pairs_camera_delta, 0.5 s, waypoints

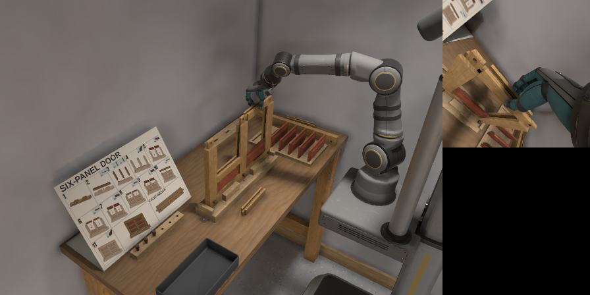R 128 -155 1405, 12 74 66, -82 -31 49, 18, tips 13 23 105, 18 53 106, 5 53 105. Base. Camera 979, 0 -83 -56

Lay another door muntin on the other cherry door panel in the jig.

position x=+1 y=+82 z=+58 rotation rx=-2.2 ry=-1.1 rz=+1.6 grip=-15 thumb thumb_x=+1 thumb_y=+11 thumb_z=-3 index index_x=+0 index_y=-7 index_z=-2 middle middle_x=+0 middle_y=-4 middle_z=-2 | base forward=+0 left=+0 turn_left=+0.0
